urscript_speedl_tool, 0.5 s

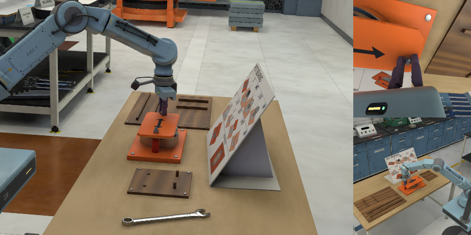R -23 559 1835, 1 100 0, -31 0 95, 16. Base. Camera 641, 1 30 95, 100 -4 0

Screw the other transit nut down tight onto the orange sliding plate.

speedl(in_tool([-0.013, -0.008, 0.000, 0.01, 0.01, 2.15]), a=5)
rq_move(255)
set_base([0.000, 0.000, 0.000])
